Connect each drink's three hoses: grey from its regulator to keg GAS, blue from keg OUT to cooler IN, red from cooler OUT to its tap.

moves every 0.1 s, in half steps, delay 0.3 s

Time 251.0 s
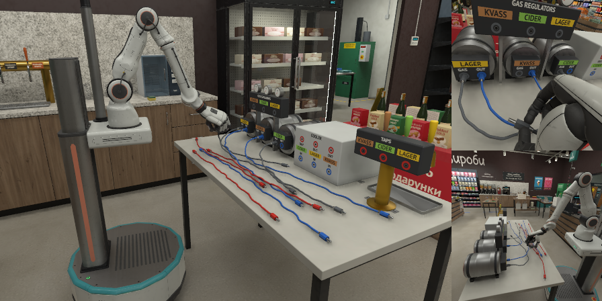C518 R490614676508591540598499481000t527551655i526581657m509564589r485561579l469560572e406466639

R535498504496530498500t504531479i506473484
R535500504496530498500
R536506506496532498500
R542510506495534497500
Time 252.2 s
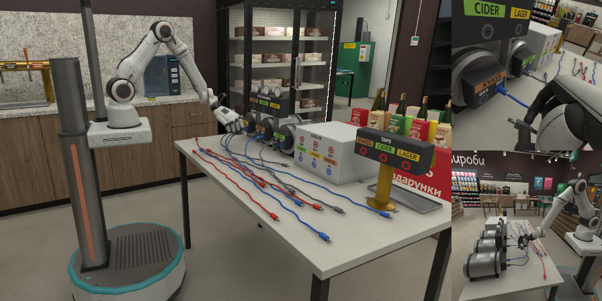C518 R517620678533593517562493421000t527552655i526581658m509564589r485561579l469560572e419479658

R529510512499512498500
R512502505t504531477i504474484
R502498499
Rt504528480i504478487m500500499r500501499l500500499
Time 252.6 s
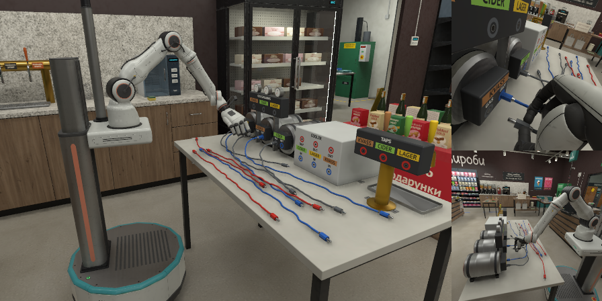C518 R528624682536593508544490411000t527552655i527581658m509564589r485561579l469560572e428492667

Rt504523484i503482491m500501497r500501497l500501498
Rt503520486i502486494
Rt502517489i501490496
R497498497i499489495m500500501r500500501l501499501
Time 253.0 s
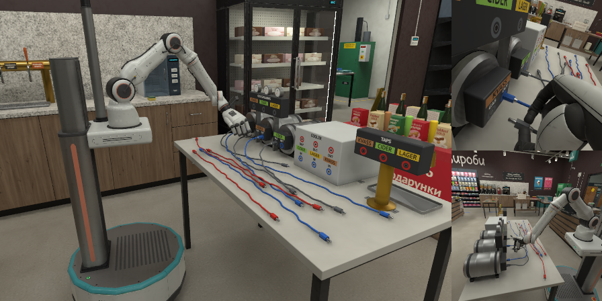C518 R528624682536593508544490411000t527552655i526581658m509564588r485562578l468560571e428492667

hold
hold
R502498499
R515500505500504503500m500499501l501500501
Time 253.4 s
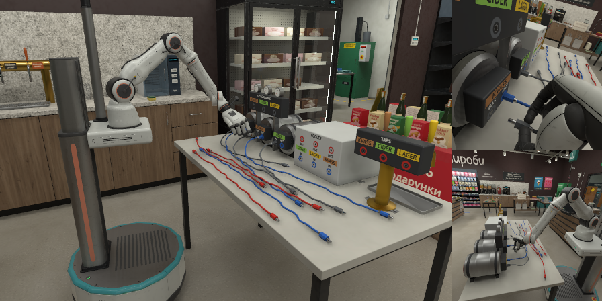C518 R528624682537593508544490411000t527551655i525581658m509565587r486562578l468560571e428492667

R529500512498508504500
R534500515498506504500
R529498512t503517490
R515496505500502500500
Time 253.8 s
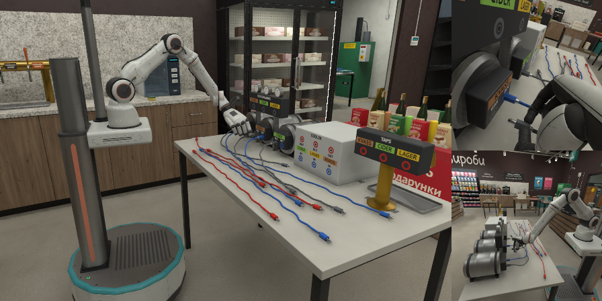C518 R531625683535593506542490410000t527551654i525582658m509564588r486562579l469560572e430495668

R504496502
hold
hold
R499498498
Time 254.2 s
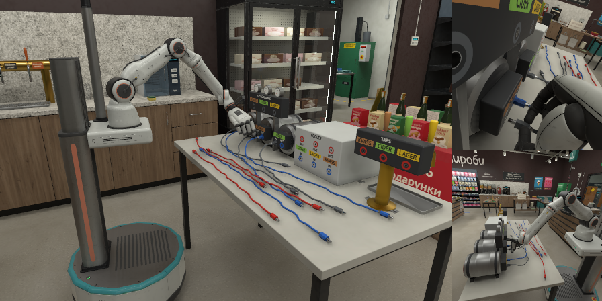C518 R535625685534594505540490409000t527551654i525582658m509564588r486562579l469560572e432498669

R500496503502498499500
R503496503
R504498502t504518488i503487494m500500501
R504500499t503516490i502489495
R504500499
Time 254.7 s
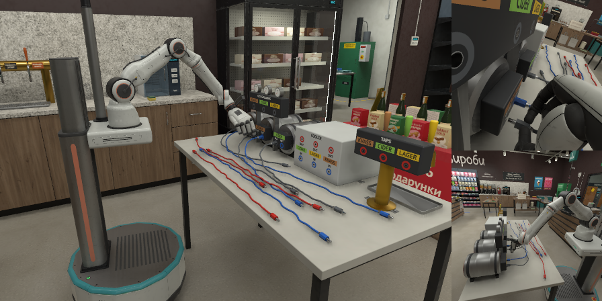C518 R536624685535594506541491409000t527551654i525582658m509564588r486562579l469560572e432498669

R506496500
R507494502
R508494503
R510494505t504518489i502487494
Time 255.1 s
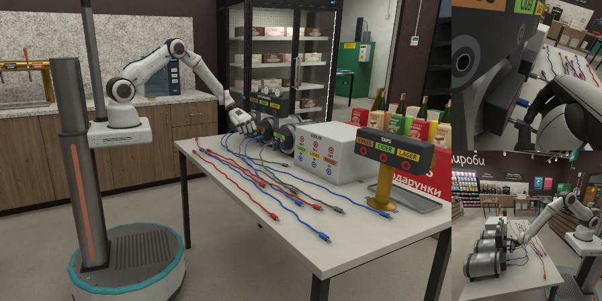C518 R537625686535594506541491409000t527551654i525582658m509564589r486562579l469560572e432499669

Rt505521487i503484492
R504496502t505524485i504481490
Rt505526483i504478489
Rt505529481i504476487
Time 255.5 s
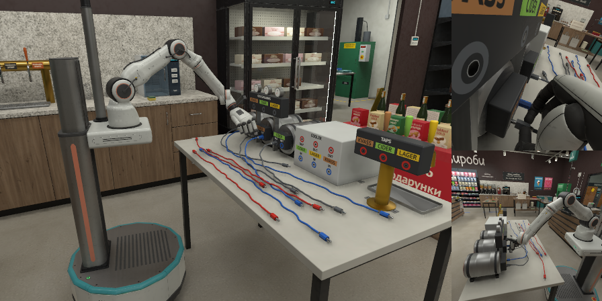C518 R538624686535594506541491409000t526552654i525582658m509564589r486562579l469560572e433500669

Rt505531479i503472483
Rt504527483i502475485
Rt502512494i501489495
Rt501500500i502500501
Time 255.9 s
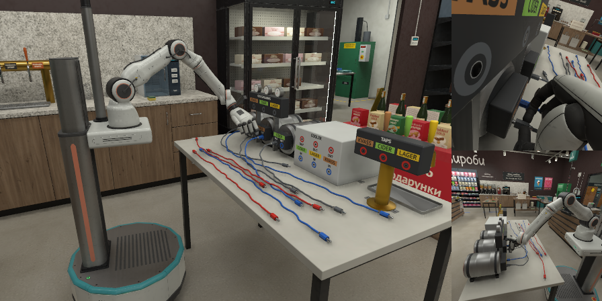C518 R539624687535594506541491409000t527552654i527582659m509564589r486562579l469560572e433500669

Rt501499499i502501500
Rt501498499i501502500
Rt500497499i500503499
Rt500495500i500505499m500500501r500500501l500500501
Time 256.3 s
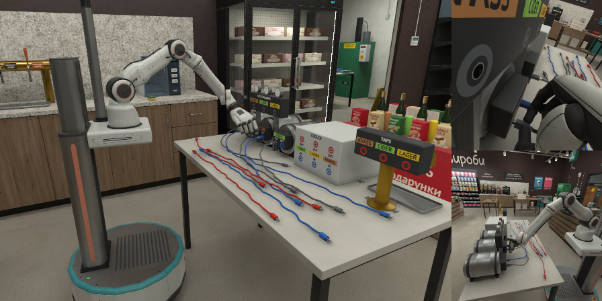C518 R539624687535594506541491409001t527551655i527583659m509564589r486562579l469560572e433500669

Rt499495501i499507499m500499507r500499502l500499502
Rt498497501i498504499m500497510r500497509l501498504
Ri497501499m500498511r500498505l501498506
Rt498499500i498498499m500500508r500497509l502496507
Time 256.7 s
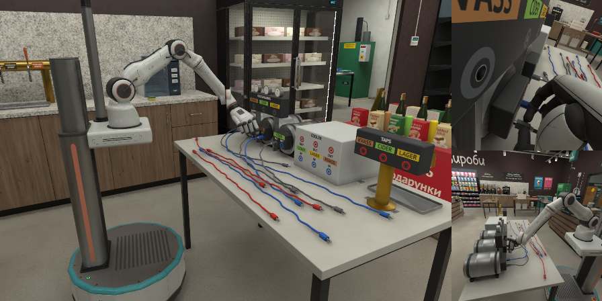C518 R539624687535594506541491409007t527547654i528587658m509564590r486562579l468560572e433500669

R492502491502500493500m500501506r500498507l501498507
R483508483505496485500t499502500i500497499r500499507l501499506
R476514481508494482500t499505500i500494499m500500502r500500504
R477514483510494481500i500495500
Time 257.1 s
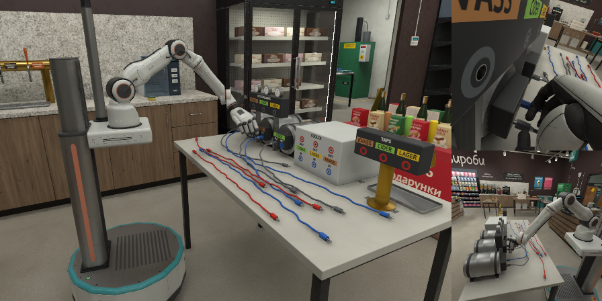C518 R539624687535594506541491409009t525545655i525590657m509561602r486559587l469557578e433500669

R484510487507498486500i501495500
Rt500502500i500495500
R499498498500500500500t500502500i500495500
R499498498t500503500i500495500
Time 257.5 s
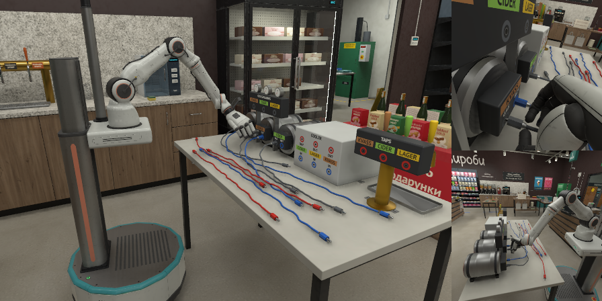C518 R535627684547588513543490410002t524549654i525584657m509562605r486557594l470556584e431496668

R499496498t500504500i501495500
Rt500504500i501495500
R499494498t500504500i501494500
R499492498t500505499i500497499
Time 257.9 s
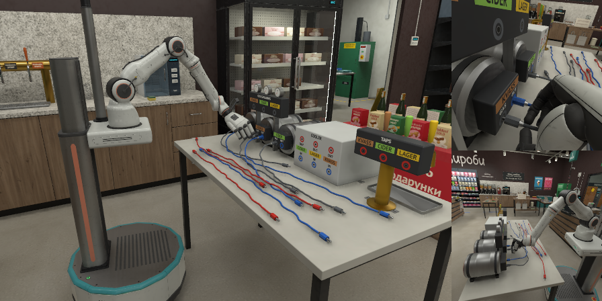C518 R535627684547587513543490410000t524551655i526579657m509562605r486557594l470556584e431496668

R504494502t501510495i502490494m500500499r500500498l500500499
R510496505t503522488i504479486m500500496r500500496l500500496
R514498507t505531480i507470478m500500495r500500496l501500496
R516496510m500500495r500500496l501501496
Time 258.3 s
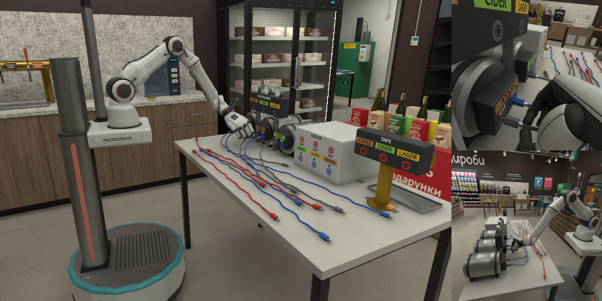C518 R535626684547587513543490410000t524553656i526578658m509562605r486557594l470556584e431496668

R520496511t504530482m500500495r500500496l501501496
R523492515t504529483i506471481m500500496r500500496
R526492515m500500496r500501496l500501497
R527492513m500500496r500501496l500501497
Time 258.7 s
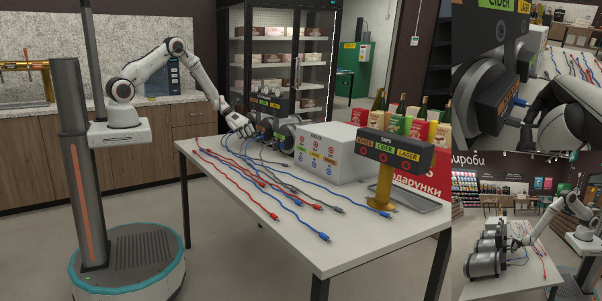C518 R536627684547587513543490410000t525555654i526577656m509562599r486557589l470556580e432497668

R527492513m500500496r500501496l500501497
R528492511m500500496r499501496l500501497
R528492508m500501496
R526492506r499502498l500501498
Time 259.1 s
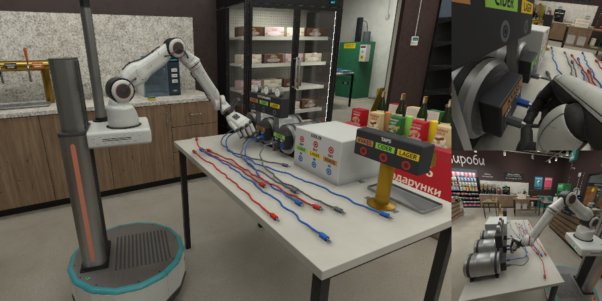C518 R538627685547587513543490410000t523555653i526576656m509562594r486558584l470558575e432498669

R520492504m500502498
R510492502r500502499
R503494500r500502499
R497494497
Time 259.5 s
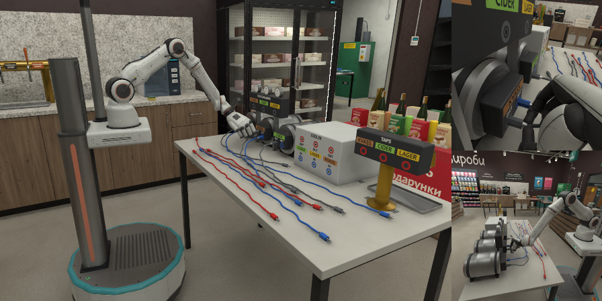C518 R538627685548587513543490410000t522555652i527576656m509563590r486559581l469559573e432498668

R497494497
Ri506472480
hold
R499496498
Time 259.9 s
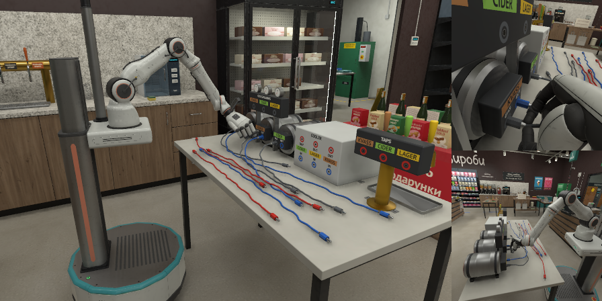C518 R537626685548587513543490410000t522555653i527576656m509564589r486561580l469559572e432497668

hold
hold
Rt506523488i505478485m500499502r500499502l501499502
R499496498t504508496i502494494m500498509l502496504
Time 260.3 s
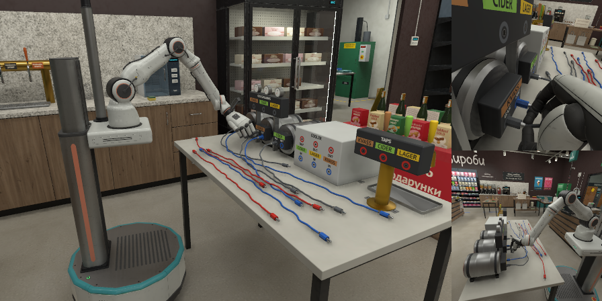C518 R537626685548587513543490410000t522555653i527576656m509564589r486561580l469559572e432497668

Rt503494500i499508499m499499510r500497507l501497510
Rt503491501i499511500m499499512r500497512l501498510
Rt504491502i498510500m499500509r500498510
Ri499505501m500499505r500499506
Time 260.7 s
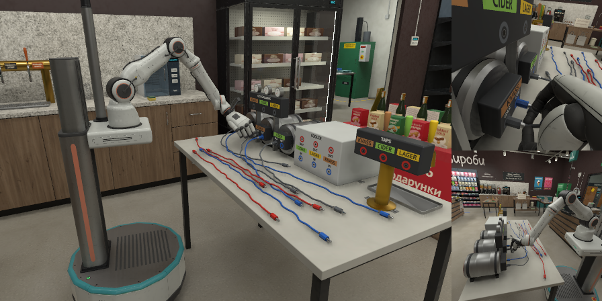C518 R537626685547587513543490410000t521555653i527577656m510562594r486560582l470556575e431497668

Rt500499500m500500503r500500502l500500501
R497498497t499500500m500500501l500500501
R490480495498498501500t499496500i499506500
R484458490496496501500i499507500
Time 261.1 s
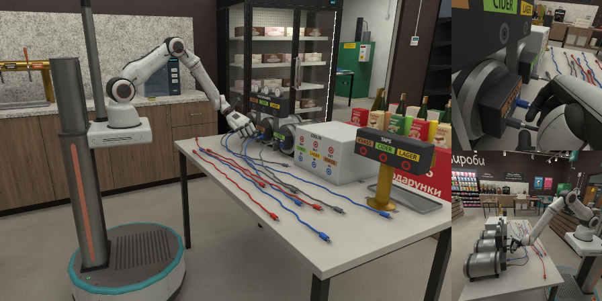C518 R537626685547587513543490410007t525546655i525587656m509562605r486557593l470556584e431497668

R490454464487490503500t500496500i499505500
R502466429480482507500i500501500
R515482408477478510500i500499500
R522490397475476511500
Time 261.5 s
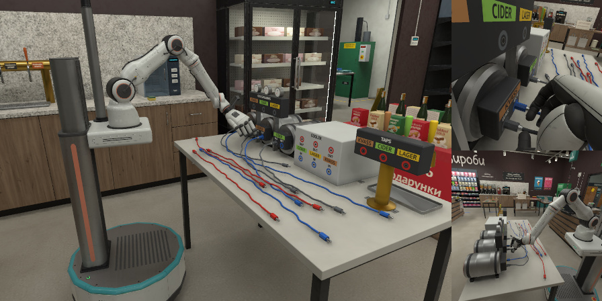C518 R535620683547588512546488412014t524542655i525593656m509562605r486557594l470556585e428491665

R523496398474476509500
R523496398474478509500
R522496400474478509500
R523496401472478508500
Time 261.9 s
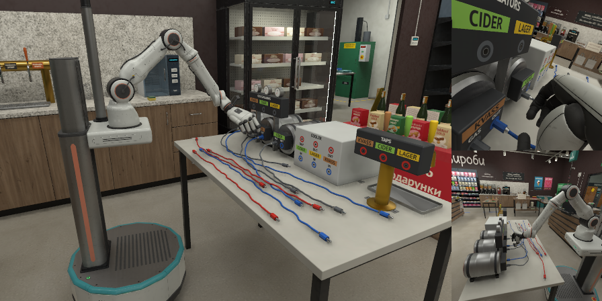C518 R539617663538592503561477424015t524541655i525593657m509562605r486557594l470556585e430487654

R522496400472478508500
R522496400475478508500
R523496398475476508500
R523496401474476507500
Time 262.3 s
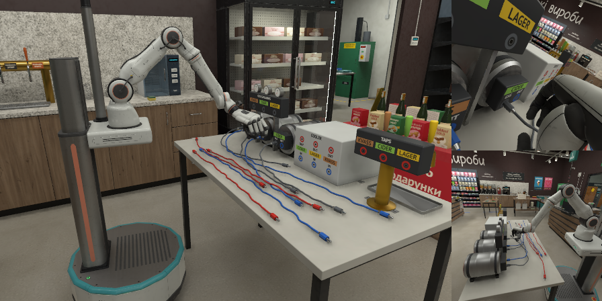C518 R543617643532594491574469440015t524541655i525593657m509562605r486557594l470556585e432486647

R522498400472478508500
R522498400472478508500
R522498402474478507500
R523498401475476508500
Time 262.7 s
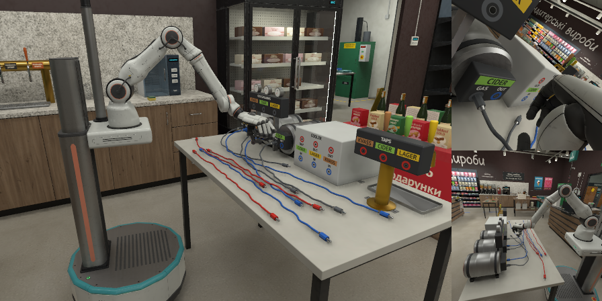C518 R548617618528593476586465464015t524541655i525593657m509562605r486557594l470556585e435487633

R522498400474476509500
R522496402474478507500
R522498402474478507500
R522498400474476507500
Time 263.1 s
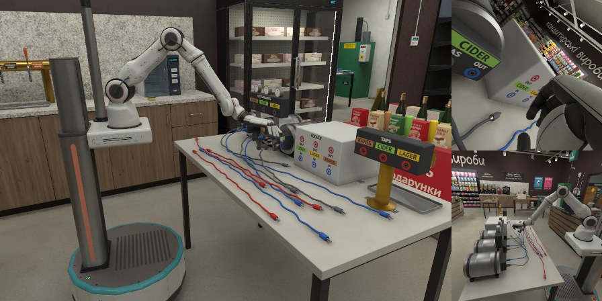C518 R553616595526589463594467487015t524541655i525593657m509562605r486557594l470556585e438490622

R520498401475476508500
R520498401475476508500
R522498402475476508500
R520498401474476507500
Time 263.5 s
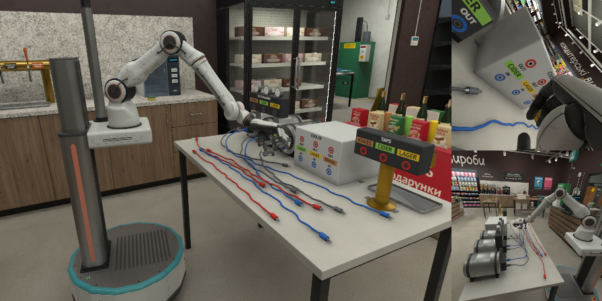C518 R557616576527583452596473507015t524541655i525593657m509562605r486557594l470556585e439493614

R520498401474478507500
R520500406475478508500
R518510413475478508500
R514528422477478507500
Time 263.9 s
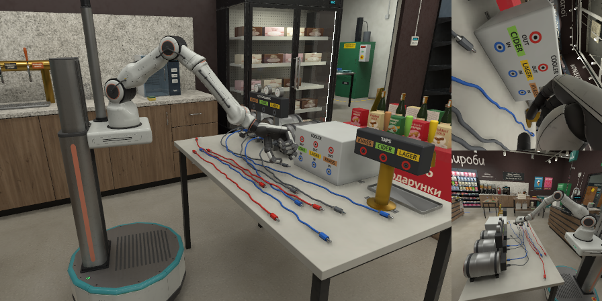C518 R563616550531574440594485531015t524541655i525593657m509562605r486557594l470556585e441501600

R508542448483484504500
R504546480490490501500
R501532502
hold
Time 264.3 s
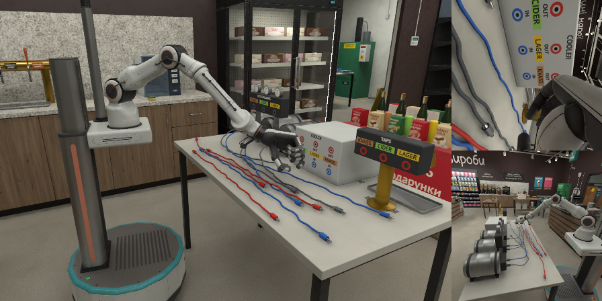C518 R567620531536565433588499547015t524541655i525593657m509562605r486557594l470556585e443512592

hold
R497498503
hold
hold
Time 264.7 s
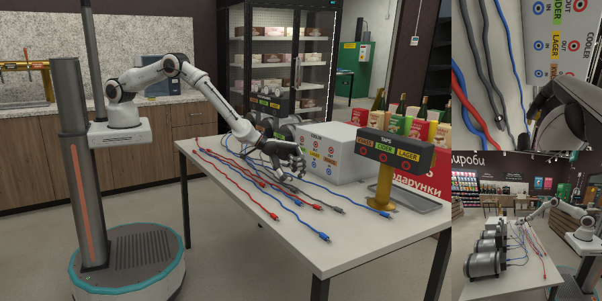C518 R567626530538563432587500550015t524541655i525593657m509562605r486557594l470556585e444515591

hold
R497496505
hold
hold
hold
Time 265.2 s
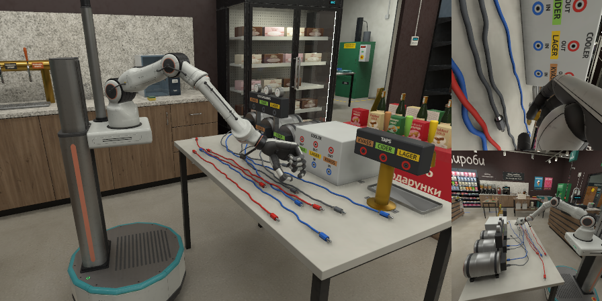C518 R567626530538563432587500550015t524541655i525593657m509562605r486557594l470556585e444515591

R497512500497500505500t500503500i500497500
R496530498494500511500t500509500i501491500
R496542498492500515500t500504500i500495500
R496542498492500512500t501506498i501494497m500500498r500500498l501500498
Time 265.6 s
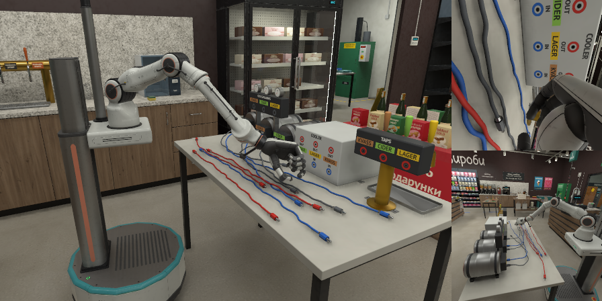C518 R567626531538563432587501550015t524541655i525593657m509562605r486557594l470556585e444516591

R497534500495500507500t500497500i500498500m500501500r500500501l501500500
R500522503t500503500i501496500m500500501r500500501
R516506510t499501501i500497501r500500501l500500501
R533500519t500504500i500496500
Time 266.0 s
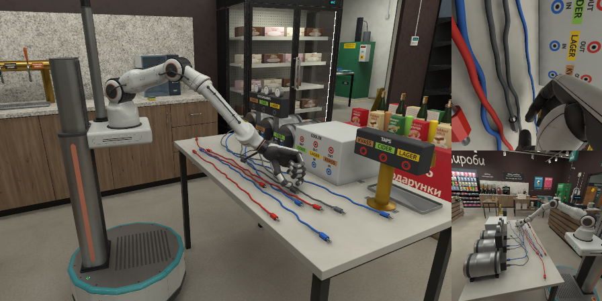C518 R566635530532563429586512549004t525548654i525586655m509562604r486557593l470556584e447523591

R542496524t500504500
R544496523t501505498i501495498m500500499r500500499l500500499
R541496523t502516493i503485492m500500496r500500496l500501497
R533498519t503525486i505475485m500499495l501500496
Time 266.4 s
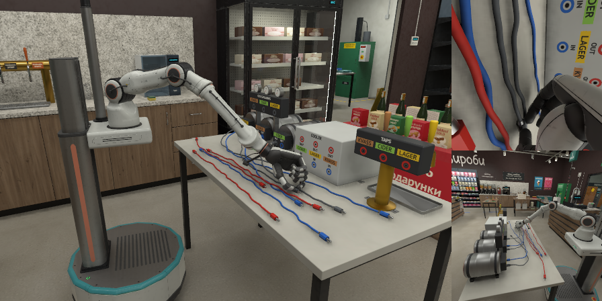C518 R571638532532563429586512549001t524550654i526582656m509561606r486557594l470555585e449528593

R505498503t503526486m500500495r500500496l501501496
R478498490t503524487i505477486m500500495r500500496l501501496
R464498483t502521489i504479487m500500495r500500496
R466496485t502518490i504481488m500500497l500500498
